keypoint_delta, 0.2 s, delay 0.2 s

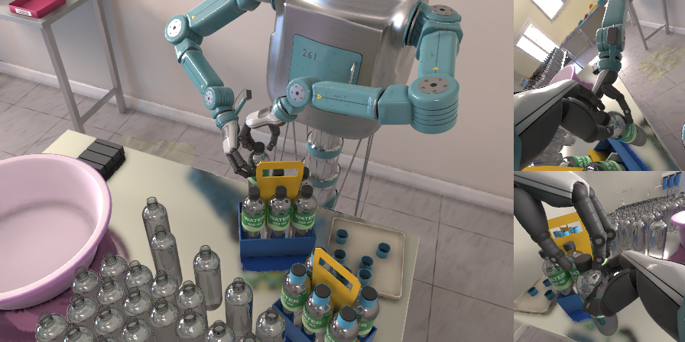R 19 852 881, 75 57 -33, -41 1 -91, 51, tips 16 14 124, 22 79 125, 4 80 125. L 26 784 884, 1 100 0, 98 -1 -20, 34, tips 15 -22 124, 22 -71 125, 4 -71 125. Base. Camera 1003, 2 71 71, 100 -2 0

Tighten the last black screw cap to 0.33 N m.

R500500500493500487505500514t502530493i499480496m500490498 L497499496486501541511500462t500501500i500500500m500500500 B500500500
